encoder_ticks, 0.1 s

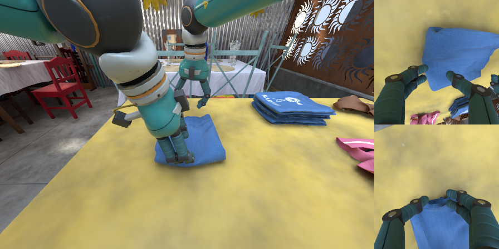R joints 93 16 -88 41 -87 70 -34, 612 -19 868, 14 1 -99, -20 -98 -4, 33, tips 0 -24 144, 12 26 145, -12 26 145. L joints 81 44 -85 118 -122 61 98, 401 5 863, 26 -30 -92, 96 4 27, 36, tips 0 27 146, 12 -24 147, -12 -28 147. Torso joints 485. Base. Head 0 35. Camera 196 0 1058, 82 0 -57, 0 -100 0
3108,2233,1049,2518,1057,2849,1661,33,0,-24,144,12,26,145,-12,26,145,2971,2552,1082,3389,656,2742,3165,36,0,27,146,12,-24,147,-12,-28,147,485,0,0,2048,2048,2445

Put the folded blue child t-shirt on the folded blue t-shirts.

3114,2247,1048,2536,1061,2863,1769,46,0,-32,145,12,31,146,-12,31,146,2995,2550,1085,3357,725,2757,3121,46,0,32,146,12,-31,147,-12,-31,147,485,0,0,2048,2048,2445
